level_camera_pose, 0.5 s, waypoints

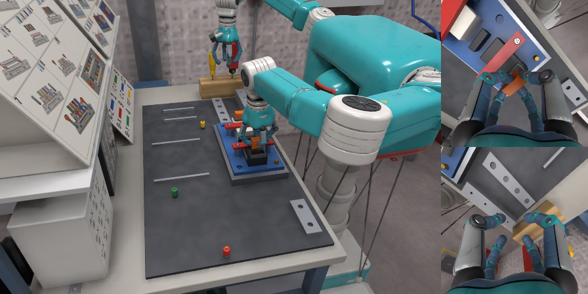R 25 437 1118, 0 100 0, -19 0 98, 42, tips 0 -28 123, 29 0 123, 0 28 123, -28 0 123. L 109 510 719, 9 98 15, 97 -12 19, 31, tips 0 20 122, 13 0 119, 0 -24 123, -12 0 120. Base. Camera 636, 0 60 80, 100 -1 0
R506609530500600500481500598042t500500500i500500500m500500500r500500500 L527627430509598515597488519031t500500500i500500500m500500500r500500500 B500500500

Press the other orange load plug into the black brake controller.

L527629429503598519598494519016t500467474i469498475m500546457r531498474
